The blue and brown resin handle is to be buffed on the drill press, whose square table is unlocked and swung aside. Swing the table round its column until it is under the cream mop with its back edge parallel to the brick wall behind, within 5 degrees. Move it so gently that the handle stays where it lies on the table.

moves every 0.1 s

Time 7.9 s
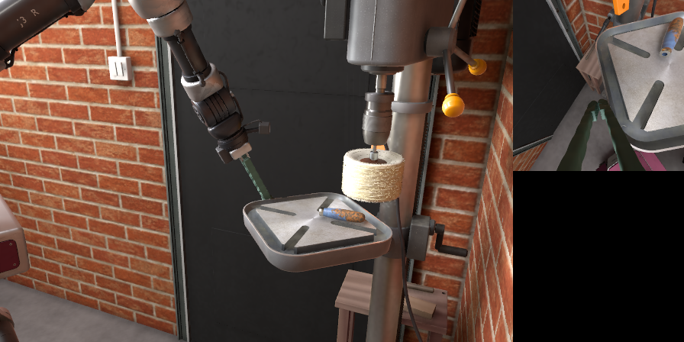C520 R512602482545588514528500404000e442474430

R494501471
R494501467
R495501465499500500500
R496501464499501501500e512508484
R497501463e513508483
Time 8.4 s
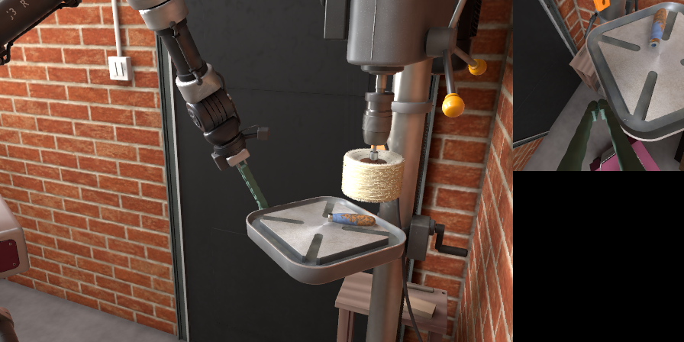C520 R510602469543589514529501404000e441470423

R498501463
R499502463
R500502464499501500500
R501503463499502500500
R503503462
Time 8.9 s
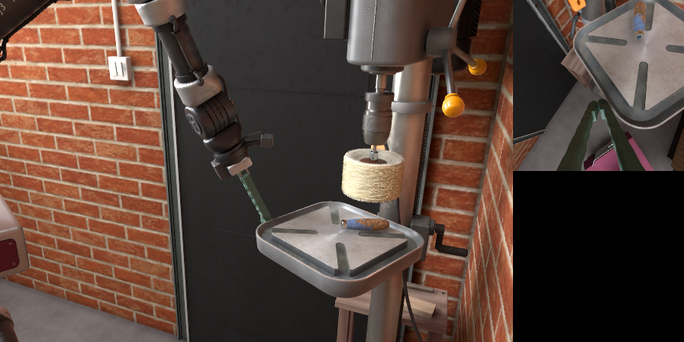C520 R511602454542590513529501404000e443468413

R503503463
R504503463
R505503465
R506504465499502500500
R507504466
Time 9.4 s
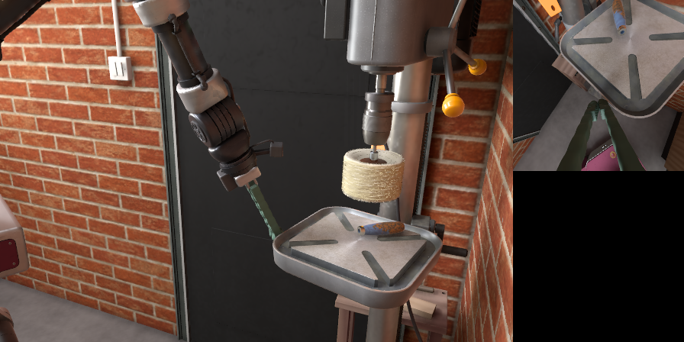C520 R515602439542590513529501404000e444468403

R508504468
R507504471500502499500
R506504474
R505503477e505512538
R505503481e504512547
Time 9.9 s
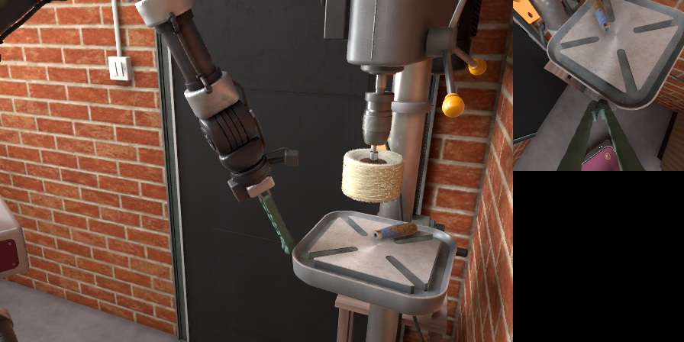C520 R521603427541590513528501404000e444468404

R504501486e505514542
R502501489e506514530
R501501491e507514522
Re507513518
R498501494e507512517
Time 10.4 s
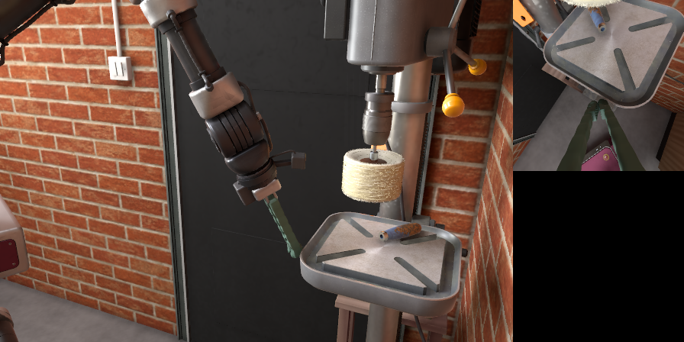C520 R523602425542590513527501404000e444469410

R498501494500500498500e506513517
Re506513517
hold
hold
R491497498
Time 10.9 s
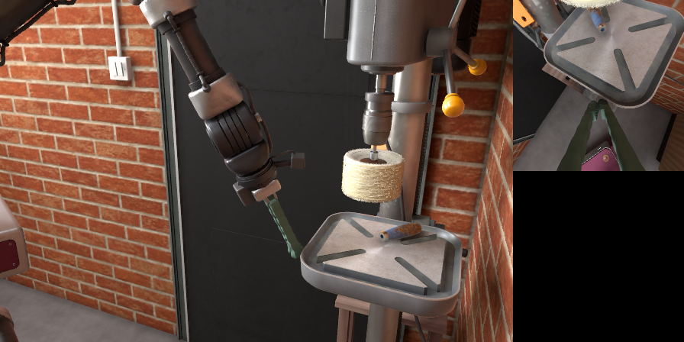C520 R523602424542590513528501404000e444469411

R483492501e497500516
R473483506e488491522
R469476508500500500540
R473475505500500500540
R481479500500500500540
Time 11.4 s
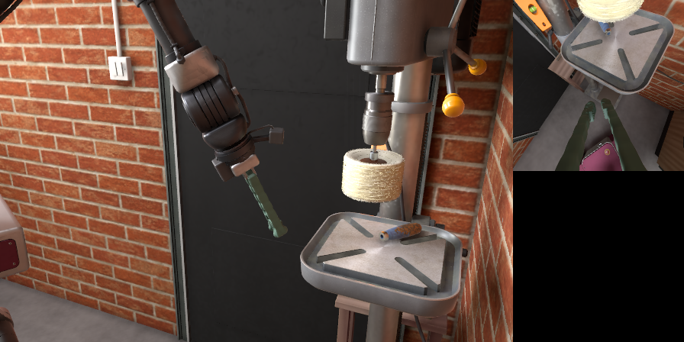C520 R513591427543589513527500404023e433458414

R487485499500500500540
R490490499500500500540
R492490498500500500539
R493488496
R494491498
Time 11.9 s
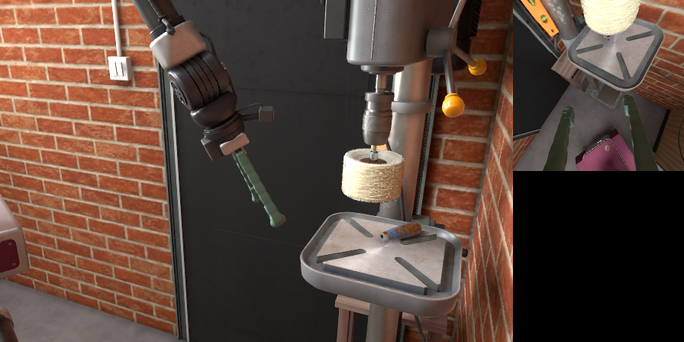C520 R510583427543589512528500404096e425452418

R496496499
R497500498
hold
R498501498
hold
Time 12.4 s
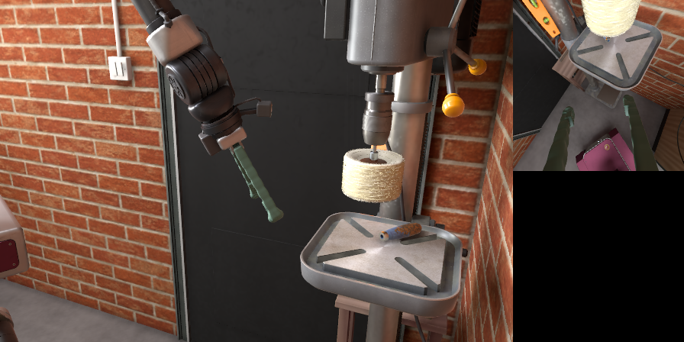C520 R509581427543590512527500404096e423452419

hold
hold
R497501498
hold
hold
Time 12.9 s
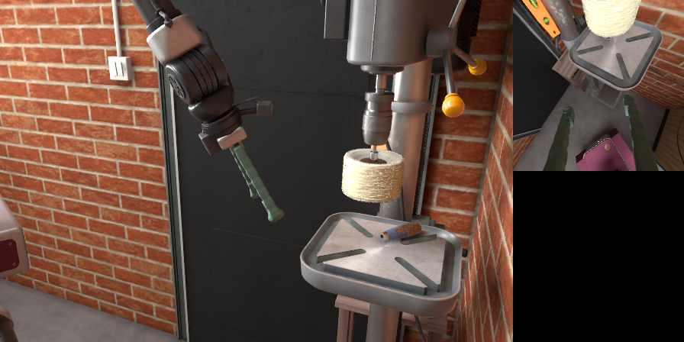C520 R509581428543590512528500404096e423452419

hold
hold
hold
hold
hold
